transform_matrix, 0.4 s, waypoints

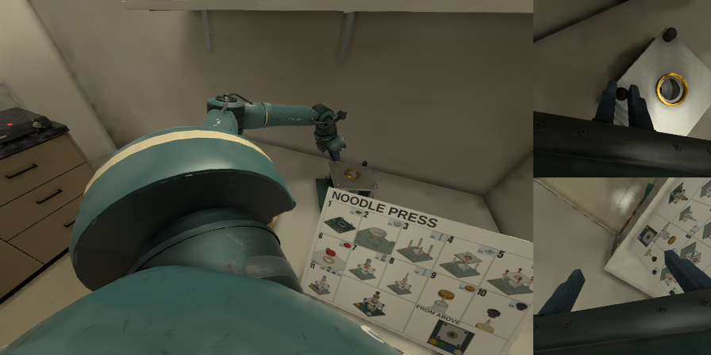R 407 -91 361, 0 0 -100, 0 100 0, 110. L 551 537 154, 50 1 -86, 4 -100 1, 17. Base. Head 66 42. Camera 63 77 589, 30 69 -66, 92 -40 0
right matrix: -1.000 0.001 0.001 0.407 0.001 1.000 0.000 -0.091 -0.001 0.000 -1.000 0.361; gripper: 0.110
left matrix: 0.863 0.037 0.504 0.551 0.036 -0.999 0.011 0.537 0.504 0.008 -0.863 0.154; gripper: 0.017
base: 0.000 0.000 0.000
head: 1.159 0.726

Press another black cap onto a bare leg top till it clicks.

left matrix: 0.863 0.037 0.504 0.551 0.036 -0.999 0.011 0.537 0.504 0.008 -0.863 0.144; gripper: 0.000
